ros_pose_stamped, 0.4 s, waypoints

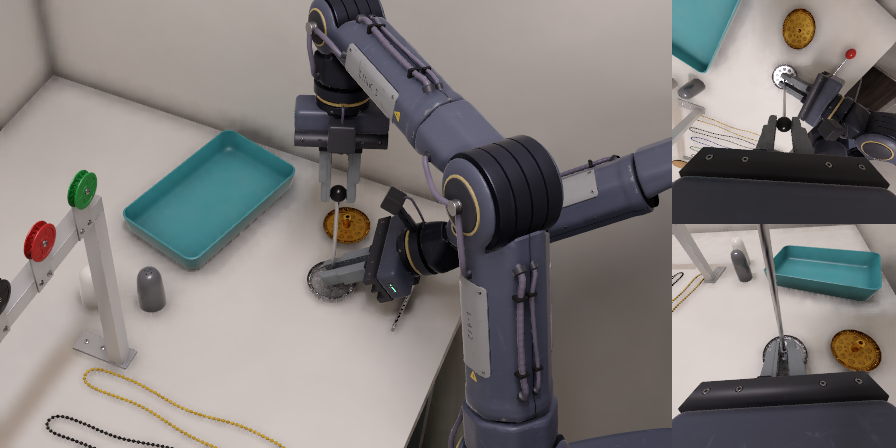R 442 319 24, 33 75 -57, 91 -41 0, 10. L 443 319 183, -25 5 -97, -22 -98 0, 20. Camera -431 544 1137, 64 -17 -75, -20 -98 4
right_pose: {position: {x: 0.4415, y: 0.3188, z: 0.0245}, orientation: {x: -0.744, y: -0.482, z: -0.388, w: 0.253}}
right_gripper: {position: 0.0101}
left_pose: {position: {x: 0.4428, y: 0.3187, z: 0.1832}, orientation: {x: -0.986, y: 0.108, z: 0.130, w: 0.012}}
left_gripper: {position: 0.0203}

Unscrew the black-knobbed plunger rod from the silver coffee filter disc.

right_pose: {position: {x: 0.4416, y: 0.3184, z: 0.0226}, orientation: {x: -0.745, y: -0.483, z: -0.387, w: 0.252}}
right_gripper: {position: 0.0000}
left_pose: {position: {x: 0.4428, y: 0.3196, z: 0.1854}, orientation: {x: -0.990, y: -0.055, z: 0.131, w: -0.006}}
left_gripper: {position: 0.0000}
